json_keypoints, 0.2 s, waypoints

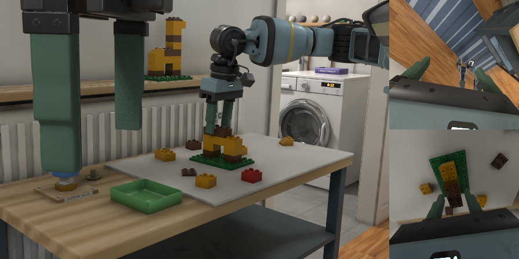R 470 -474 892, 8 -6 -99, 53 85 -1, 48. L 464 317 1042, 0 0 -100, 0 -100 0, 110. Base. Camera 354 602 1103, 16 -97 -20, -99 -16 3
{"right": {"points": [460.4, -467.4, 1011.8, 452.4, -503.3, 892.6, 488.5, -445.5, 892.3]}, "left": {"points": [463.7, 316.7, 1161.7, 463.8, 251.6, 1041.8, 463.7, 381.6, 1041.7]}, "base": [0.0, 0.0, 0.000]}

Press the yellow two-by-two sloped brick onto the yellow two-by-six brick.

{"right": {"points": [460.4, -467.5, 1017.8, 452.4, -503.4, 898.6, 488.5, -445.5, 898.3]}, "left": {"points": [463.6, 316.7, 1161.6, 463.7, 251.6, 1041.7, 463.6, 381.6, 1041.5]}, "base": [-0.1, -0.2, 0.000]}
